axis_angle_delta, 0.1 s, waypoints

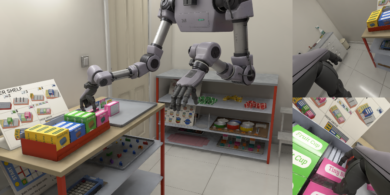R 514 -345 112, -15 20 -97, 39 -89 -25, 32, tips 14 14 124, 23 78 126, 5 45 63, -12 43 56, -28 40 51. L 380 280 268, 0 0 -100, -100 0 0, 96, tips 15 12 123, 26 -105 124, 5 -106 125, -16 -106 122, -40 -102 103. Base. Camera 1080 1046 558, -54 -80 -25, -83 56 -1

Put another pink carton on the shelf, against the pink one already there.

right position: 0.0 0.0 0.4; gripper: 3.4; thumb: 0.0 -0.2 0.0; index: 0.0 0.0 0.0; middle: 0.0 -0.1 0.1; ring: 0.0 -0.1 0.0; little: 0.0 0.0 0.0
left position: 0.0 0.0 0.0
base: 0.0 0.0 0.0
